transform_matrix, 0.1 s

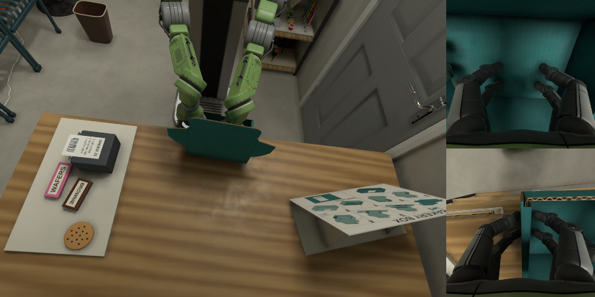R 553 -61 845, 0 0 -100, 7 100 0, 19, tips 19 -5 147, 18 29 145, -18 30 146, -18 -6 146. L 599 85 837, 1 -1 -100, 6 100 -1, 59, tips 18 38 147, 18 -37 146, -18 -38 147, -18 33 146. Base. Camera 1019 -14 1637, -44 10 -89, -5 99 13
right matrix: -0.998 0.070 -0.001 0.553 0.070 0.998 -0.004 -0.061 0.001 -0.004 -1.000 0.845; gripper: 0.019; thumb: 0.019 -0.005 0.147; index: 0.018 0.029 0.145; middle: -0.018 0.030 0.146; ring: -0.018 -0.006 0.146
left matrix: -0.998 0.058 0.010 0.599 0.058 0.998 -0.008 0.085 -0.010 -0.008 -1.000 0.837; gripper: 0.059; thumb: 0.018 0.038 0.147; index: 0.018 -0.037 0.146; middle: -0.018 -0.038 0.147; ring: -0.018 0.033 0.146
base: 0.000 0.000 0.000

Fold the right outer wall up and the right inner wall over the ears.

right matrix: -0.998 0.069 -0.001 0.554 0.069 0.998 -0.001 -0.057 0.001 -0.001 -1.000 0.874; gripper: 0.032; thumb: 0.019 -0.018 0.146; index: 0.018 0.038 0.146; middle: -0.018 0.038 0.146; ring: -0.018 -0.018 0.146
left matrix: -0.998 0.056 0.002 0.596 0.056 0.998 -0.002 0.084 -0.002 -0.002 -1.000 0.827; gripper: 0.073; index: 0.018 -0.050 0.147; middle: -0.018 -0.039 0.147; ring: -0.018 0.037 0.147
